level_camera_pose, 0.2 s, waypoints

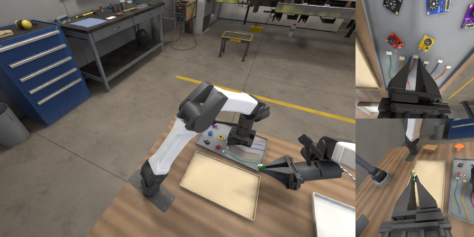R 269 476 264, -93 37 6, 8 5 100, 7. L 245 633 490, 6 100 -2, 52 -1 86, 18. Camera 649, 0 70 72, 100 0 0
R567619316407537506508505600007 L561658372506600498552499586018

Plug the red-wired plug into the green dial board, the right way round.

R567619316407537506508505600000 L561658372506600498552499586016
